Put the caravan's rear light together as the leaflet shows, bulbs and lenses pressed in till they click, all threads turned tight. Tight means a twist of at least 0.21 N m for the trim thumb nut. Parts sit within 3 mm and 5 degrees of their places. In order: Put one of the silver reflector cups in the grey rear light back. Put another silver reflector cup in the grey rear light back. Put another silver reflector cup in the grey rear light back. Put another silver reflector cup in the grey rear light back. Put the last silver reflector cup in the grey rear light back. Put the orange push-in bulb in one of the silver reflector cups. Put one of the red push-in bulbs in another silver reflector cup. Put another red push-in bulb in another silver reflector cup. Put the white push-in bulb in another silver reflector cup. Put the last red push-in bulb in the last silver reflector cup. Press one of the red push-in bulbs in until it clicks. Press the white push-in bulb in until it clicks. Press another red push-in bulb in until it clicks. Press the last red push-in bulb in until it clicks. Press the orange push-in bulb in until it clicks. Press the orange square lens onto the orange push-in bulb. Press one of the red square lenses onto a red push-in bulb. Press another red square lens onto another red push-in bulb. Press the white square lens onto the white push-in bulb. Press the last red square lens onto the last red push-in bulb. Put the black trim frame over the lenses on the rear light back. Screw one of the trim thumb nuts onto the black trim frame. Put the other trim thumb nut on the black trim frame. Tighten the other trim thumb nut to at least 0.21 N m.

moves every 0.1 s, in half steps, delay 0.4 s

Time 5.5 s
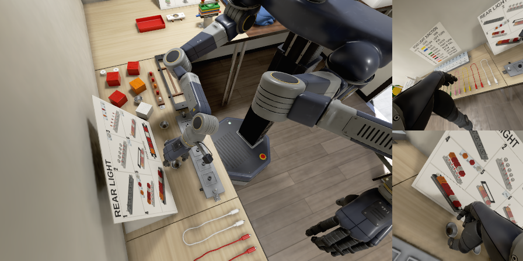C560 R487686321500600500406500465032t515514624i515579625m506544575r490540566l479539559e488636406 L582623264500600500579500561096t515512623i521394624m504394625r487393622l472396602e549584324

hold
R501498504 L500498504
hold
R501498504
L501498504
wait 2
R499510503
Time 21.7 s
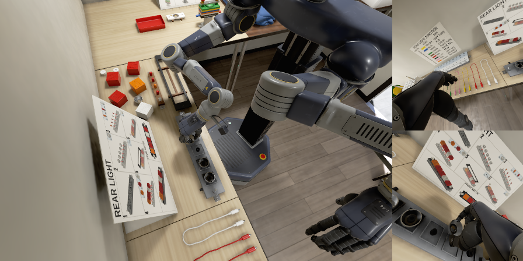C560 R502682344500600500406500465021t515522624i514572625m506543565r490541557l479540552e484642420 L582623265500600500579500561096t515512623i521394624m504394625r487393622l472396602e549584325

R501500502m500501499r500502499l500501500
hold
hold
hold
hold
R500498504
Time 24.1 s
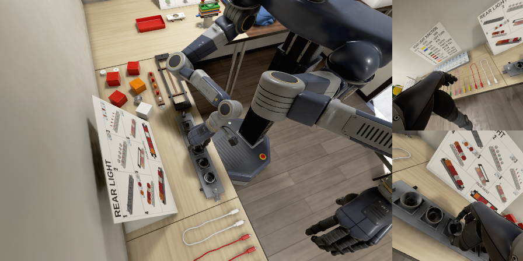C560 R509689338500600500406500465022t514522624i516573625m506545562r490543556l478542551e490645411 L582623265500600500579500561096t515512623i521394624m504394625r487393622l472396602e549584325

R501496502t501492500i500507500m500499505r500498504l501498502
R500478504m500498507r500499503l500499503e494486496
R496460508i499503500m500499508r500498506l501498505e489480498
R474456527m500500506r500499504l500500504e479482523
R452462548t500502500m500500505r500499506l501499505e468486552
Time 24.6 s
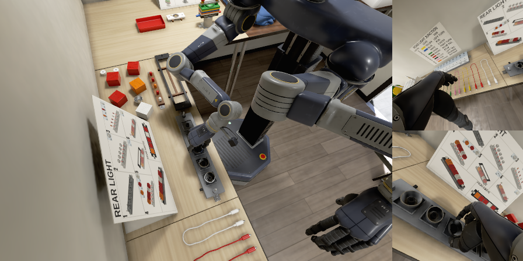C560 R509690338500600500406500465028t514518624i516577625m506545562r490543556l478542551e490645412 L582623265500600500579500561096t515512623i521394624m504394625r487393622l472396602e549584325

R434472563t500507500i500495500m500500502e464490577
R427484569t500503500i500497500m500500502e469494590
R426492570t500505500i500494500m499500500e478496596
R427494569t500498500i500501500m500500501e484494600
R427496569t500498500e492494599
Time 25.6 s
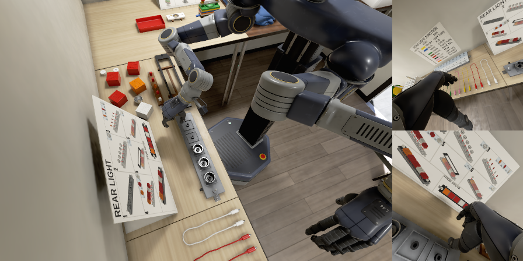C560 R484679362500600500406500465031t515515624i515579625m506543574r490541566l479539559e479640444 L582623265500600500579500561096t515512623i521394624m504394625r487393622l472396602e549584324

R426498570e526488571
R427500569e527488562
R429504567e527488556
R431506566e525490546
R437512561e524496536
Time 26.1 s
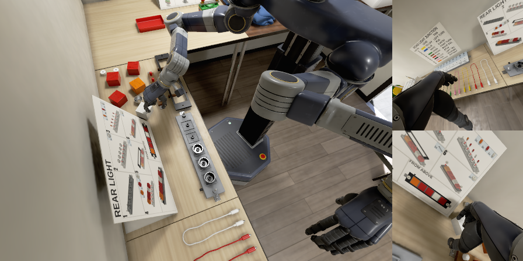C560 R461679383500600500406500465032t515514624i515579625m506543575r490541566l479539559e484637469 L582623265500600500579500561096t515512623i521394624m504394625r487393622l472396602e549584324

R445518552e519496527
R461524538e514504514
R477526524
R491518510
R500506504
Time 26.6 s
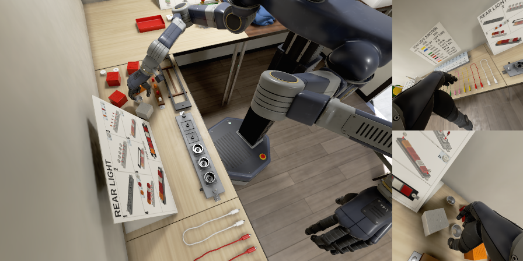C560 R442681401500600500406500465032t515514624i515579625m506543575r490541566l479539559e491635485 L582623265500600500579500561096t515512623i521394624m504394625r487393622l472396602e549584325

R503500501
hold
R502498499
hold
hold
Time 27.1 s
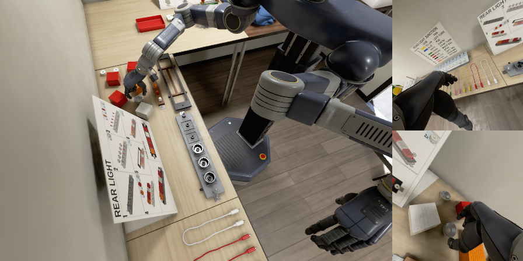C560 R437686405500600500406500465032t515514624i515579625m506543575r490541566l479539559e494636487 L582623265500600500579500561096t515512623i521394624m504394625r487393622l472396602e549584325

hold
hold
R504498499
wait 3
R502510499
R502522499
R503526501
R503526501t500505500i500496500
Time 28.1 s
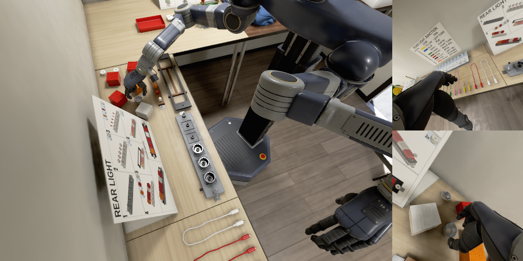C560 R437686405500600500406500465032t515514624i515579625m506543575r490541566l479539559e494636487 L582623265500600500579500561096t515512623i521394624m504394625r487393622l472396602e549584325

R503516501i500495500
R502506499t500505500i500495500
Rt500504500i500495500
Rt500504500i500495500
R503498501t500499500i500499500
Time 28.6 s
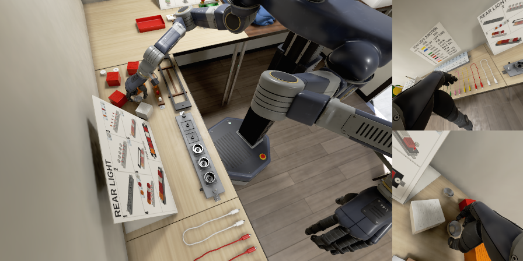C560 R437692405500600500406500465029t515516624i515577625m506543575r490541566l479539559e495639486 L582623265500600500579500561096t515512623i521394624m504394625r487393622l472396602e549584325

R503496501t500505499i500495499m500500499
R504476500t501511498i501490498m500500497r500500497l500500498
R508452497t501515497i502487497l501500497e485472499
R519430487m500500497r500500497e477464496
R535420474t501514497i502486497m500500497r500500497l501501497e474466488
R557428458i501486497m500500497e470472477
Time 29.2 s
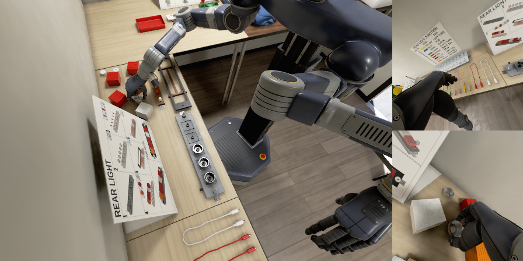C560 R437692405500600500406500465023t515520624i515572625m506543574r490541566l479539559e496640486 L582623265500600500579500561096t515512623i521394624m504394625r487393622l472396602e549584325

R574444445m500500497r500500497l500500498e465480464
R582464440m500500497r500501497l500500498e465492451
R585478437502500499500e463498439
R588490433m500500497r500501497l500501498e462502427
R588496433e464504419
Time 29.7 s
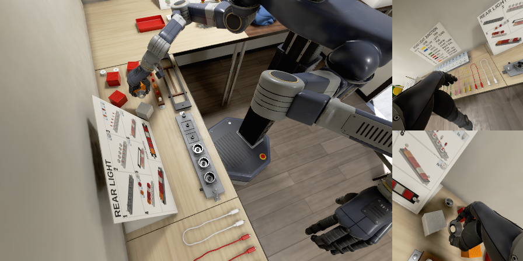C560 R444675399500600500406499465021t515521624i516572625m506544569r490541561l479540555e490632485 L582623265500600500579500561096t515512623i521394624m504394625r487393622l472396602e549584325

R589500435e469508411
R589500435m500501498r499501499l500501499e476510400 L503498501
R589502435e482510394
R587506436e492510390
R583514437e501514393
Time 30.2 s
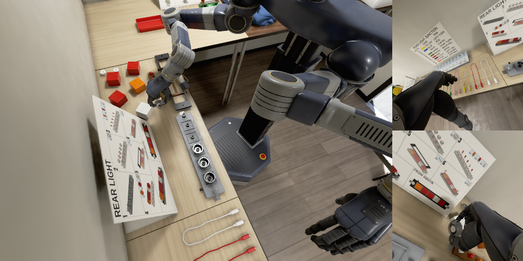C560 R470669379500600500406500465021t515521624i515572625m506544565r490542557l479541552e480631468 L582623265500600500579500561096t515512623i521394624m504394625r487393622l472396602e549584325

R579522441e512516400
R569534451e519520418
R558546460e522524439
R536550476e518524468
R517546489e512520491
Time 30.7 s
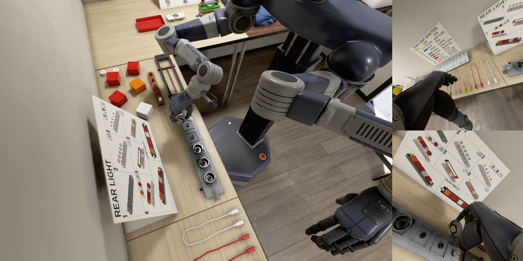C560 R493672362500600500406500465022t515521624i515572625m506545563r490542556l478542551e477634439 L582623265500600500579500561096t515512623i521394624m504394625r487393622l472396602e549584325

R506528498e505512502
R503510501
hold
hold
hold
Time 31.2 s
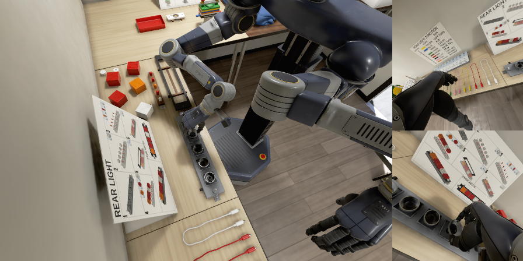C560 R504683354500600501406500465022t515521624i515572625m506545563r490542556l478542551e482640425 L582623265500600500579500561096t515512623i521394624m504394625r487393622l472396602e549584325

hold
hold
R500500504
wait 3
R501506502
R500512500
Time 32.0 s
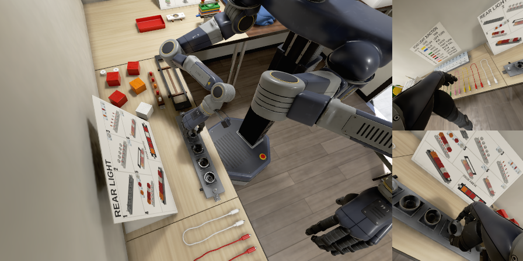C560 R504684354500600500406500465022t515521624i515572625m506545563r490542556l478542551e482641425 L582623265500600500579500561096t515512623i521394624m504394625r487393622l472396602e549584325

R500512500
R501510502
R501506502
R501502502
hold
hold
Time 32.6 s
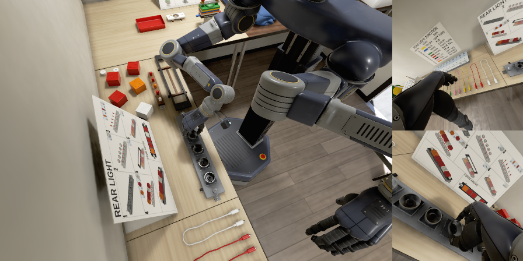C560 R504687354500600501406500465022t515521624i515572625m506545563r490542556l478542551e482642425 L582623265500600500579500561096t515512623i521394624m504394625r487393622l472396602e549584325

R501504502
R501510502t501511498i502489498
R501508502t500504500i500496500
R501504502t500499500i500501500
R501502502t500498500i500502500
Rt500497500i500503500
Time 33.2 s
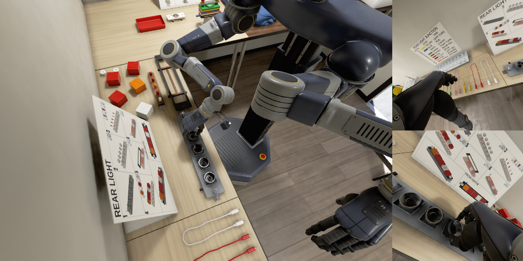C560 R504688354500600500406500465022t515521624i515572625m506545563r490542556l478542551e483642426 L582623265500600500579500561096t515512623i521394624m504394625r487393622l472396602e549584325

Rt500496500i500504500
R501496502t500493500i500507500m500499505r500500503l500499501
R500476504t500494500i500506500m500498507r500499504l501498505
R495456508m500499507r500498507l500499504e489480500
R471454530m500500506r500500504e479474531
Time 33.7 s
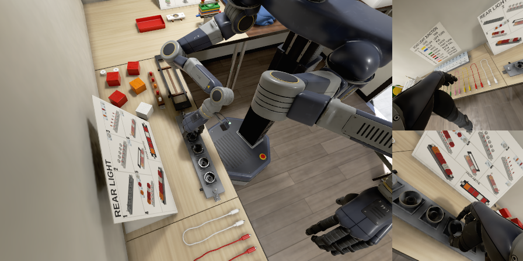C560 R504690354500600500406500465025t515519624i515575625m506545563r490542556l478542551e483643426 L582623265500600500579500561096t515512623i521394624m504394625r487393622l472396602e549584325

R445460552500498500500t500503500i500499500m500501505r500499505l501499505e475474575
R429472569500494500500t500508500i500494500m500501502l501499503e478476608
R423486575500490500500t500502500i500498500m500500501l501499503e489478628
R421494576500488500500e504480633
R421496574500490500500e515476627
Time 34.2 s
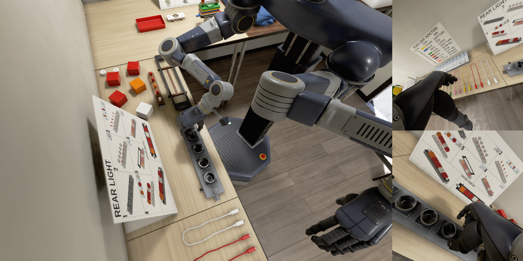C560 R501682356500600500406500465035t515512624i515582625m506543571r490541562l478540555e480640429 L582623265500600500579500561096t515512623i521394624m504394625r487393622l472396602e549584325

R417498569500492500500e523472615
R411498558500492500500e528476594
R403500544500492500500e525480568
R398500531500494500500e514478544
R395498515500494500500e501480515
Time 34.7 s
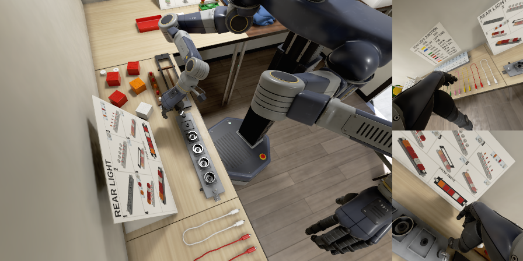C560 R480679376500600500410500457031t515515624i515579625m506543574r490540566l479539559e479633462 L582623265500600500579500561096t515512623i521394624m504394625r487393622l472396602e549584324

R395498498499494503500e490484491
R396500485499496503500e481488471
R398502478501496502500e476490458
R404508476500496500500e478498451
R414516476498496501500e482506451
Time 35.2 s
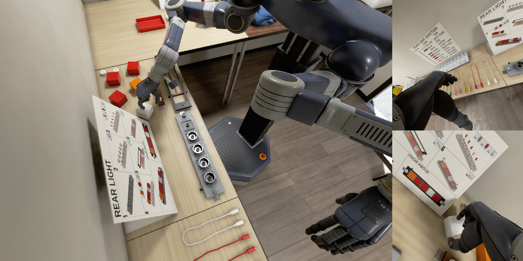C560 R455679386501600501413501452031t515515624i515579625m506543574r490540566l479539559e484627478 L582623265500600500579500561096t515512623i521394624m504394625r487393622l472396602e549584325

R441528484e487510460
R467532491
R488522496
R499510498
hold
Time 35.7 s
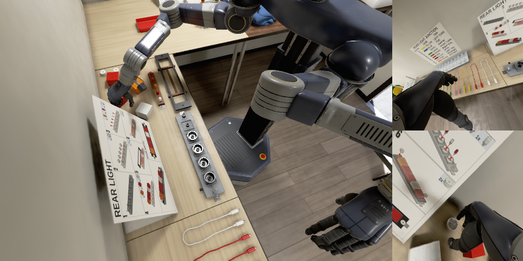C560 R425681381501600500415501447031t515515624i515579625m506543574r490540566l479539559e479625468 L582623265500600500579500561096t515512623i521394624m504394625r487393622l472396602e549584325

hold
hold
hold
hold
R504498499
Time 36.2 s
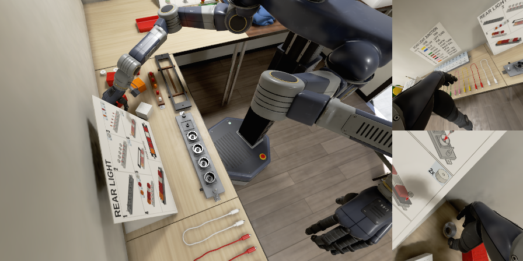C560 R420686380500600500415500447031t515515624i515579625m506543574r490540566l479539559e478627465 L582623265500600500579500561096t515512623i521394624m504394625r487393622l472396602e549584324

hold
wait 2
R503510501
R504522500
R504526500
R503524501t500503500i500496500
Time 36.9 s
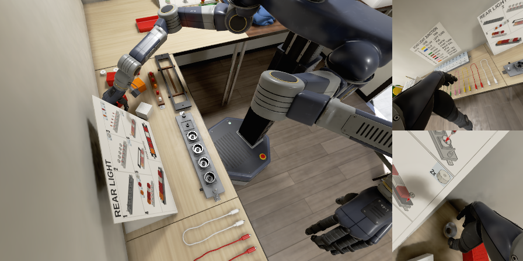C560 R420686380500600500415500447031t515515624i515579625m506543574r490540566l479539559e478627465 L582623265500600500579500561096t515512623i521394624m504394625r487393622l472396602e549584325

R503516501t500504500i500495500
R502508499t500504500i500495500
Rt500504500i500495500
Rt500504500i500495500
Rt501500500i500499500
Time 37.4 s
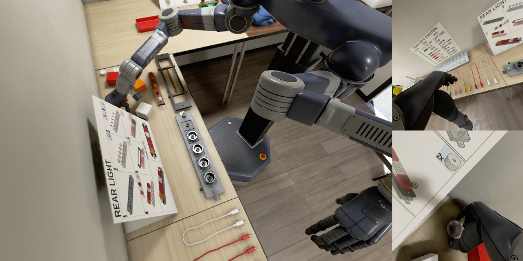C560 R420692380500600500415500447029t515516624i515577625m506543574r490540566l479539559e479630464 L582623265500600500579500561096t515512623i521394624m504394625r487393622l472396602e549584325

R503494501t501505499i501495499m500500499r500500499l500501499
R503476501t501511498i501489498m500500497r500500497l501500498
R505452502t501515497i502486497l501500497e493474505
R514426503m500500497r500500497l501501497e492458512
R527412505t501515497i502486497m500500497r500500497l501500497e493454515
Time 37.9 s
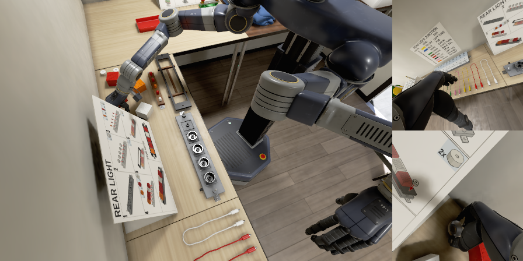C560 R420692380500600500415500447024t515518625i515573626m506543574r490540566l479539559e479631464 L582623265500600500579500561096t515512623i521394624m504394625r487393622l472396602e549584325

R555420510500504500500m500500497r500500497l500500498
R580438513500506500500m500500497r500500497l500500498
R597464513500506500500m500500497r500501497l500501498
R606488510502506499500e509494524
R611500502501506497500m500500497r500501498l500501498
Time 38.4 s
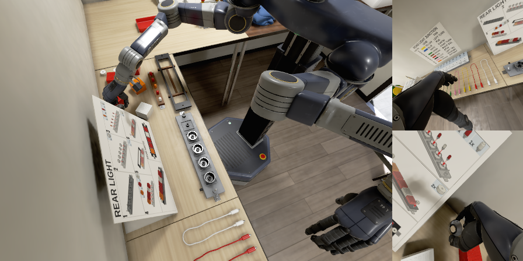C560 R425676381500600500415500447022t515521624i516572625m507543569r490540561l479539555e478623467 L582623265500600500579500561096t515512623i521394624m504394625r487393622l472396602e549584325

R610500492499508498500
R610500481500508500500
R608500475502508499500m500501499r500501499l500501499e481506454
R607502471501510497500e478506434
R605504468502510499500e476512417
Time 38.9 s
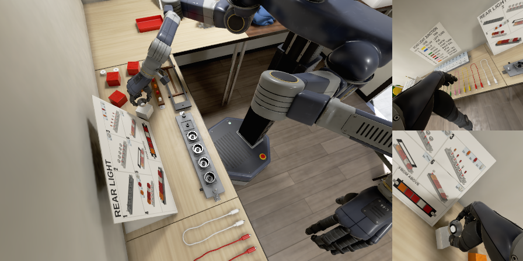C560 R449669383500600500412500452022t515521624i516572625m507543565r490541558l479540552e480620475 L582623265500600500579500561096t515512623i521394624m504394625r487393622l472396602e549584325

R603512466500510500500m500501499r499501499e482520404
R597522468500510500500e489528402
R584538473500508500500e497534416
R565550480e506536436
R539552490501500497500e509530467
